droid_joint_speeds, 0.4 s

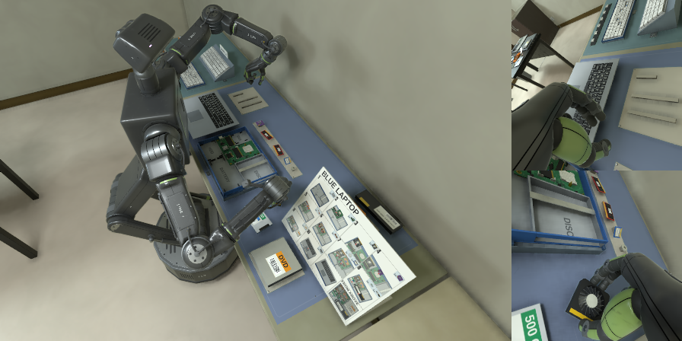R joints 17 58 -15 114 85 -76 -36, 395 -263 841, 0 -1 -100, 41 91 -1, 49, tips 15 14 124, 24 78 126, 6 78 126, -10 41 57, -22 41 52. L joints 120 37 -125 86 -59 113 8, 428 297 991, 0 -1 -100, 86 -51 0, 25, tips 15 -26 124, 23 -67 126, 7 -67 125, -10 -41 66, -21 -40 59. Torso joints 367. Base. Camera 225 -848 1737, 10 63 -77, 98 -19 -2

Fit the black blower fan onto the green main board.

[0.51, -0.19, -0.24, -0.06, 0.27, -0.49, -0.32, 0.64, 0.000, 0.000, 0.000, 0.000, 0.000, 0.000, 0.000, 0.000, 0.000, -0.002, 0.006, -0.003, -0.001, 0.002, -0.004, 0.00, 0.00, 0.00, 0.00, 0.00, 0.00, 0.00, 0.74, 0.000, 0.000, 0.000, 0.000, 0.000, 0.000, 0.000, 0.000, 0.000, 0.000, 0.000, 0.000, 0.000, 0.000, 0.000, 0.000, 0.000, 0.000, 0.000]
